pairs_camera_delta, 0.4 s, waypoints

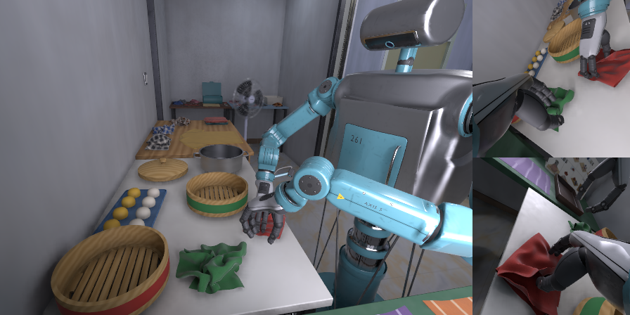R 93 216 779, -2 92 40, -28 38 -88, 62, tips 15 13 124, 21 86 125, 4 94 124. L 64 192 573, -3 93 36, 83 23 -52, 33, tips 15 -23 124, 21 -71 125, 4 -71 126. Base. Camera 1274, 3 -93 -36

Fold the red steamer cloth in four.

R: position x=+2 y=-2 z=+7 rotation rx=-0.1 ry=+0.0 rz=+0.1 grip=-2 thumb thumb_x=+0 thumb_y=-3 thumb_z=+0 index index_x=+0 index_y=-2 index_z=+0 middle middle_x=+0 middle_y=-5 middle_z=+1 | L: position x=+0 y=+0 z=+0 grip=+1 thumb thumb_x=+0 thumb_y=+0 thumb_z=+0 index index_x=+0 index_y=+0 index_z=+0 middle middle_x=+0 middle_y=+0 middle_z=+0 | base forward=+0 left=+0 turn_left=+0.0
